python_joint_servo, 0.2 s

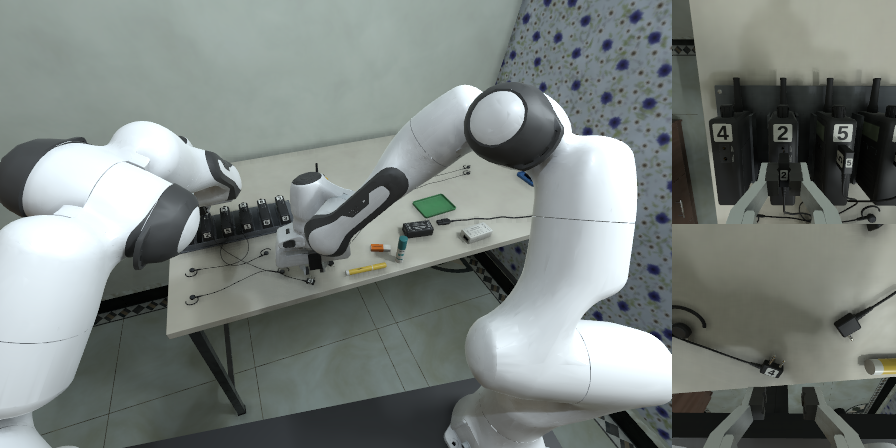R joints -16 39 48 124 -37 42 -123, 495 -59 47, -14 0 -99, 1 -100 0, 30. L joints -137 -44 144 102 37 31 -184, 750 254 94, 25 4 -97, 14 -99 0, 8. Camera -83 -15 760, 72 -13 -68, -18 -98 0
right.servo_j([-0.278, 0.674, 0.837, 2.166, -0.649, 0.734, -2.142])
right.gripper.move(0.030)
left.servo_j([-2.392, -0.773, 2.510, 1.782, 0.643, 0.534, -3.212])
left.gripper.move(0.008)

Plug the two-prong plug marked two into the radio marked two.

left.servo_j([-2.401, -0.779, 2.518, 1.780, 0.649, 0.528, -3.225])
left.gripper.move(0.000)
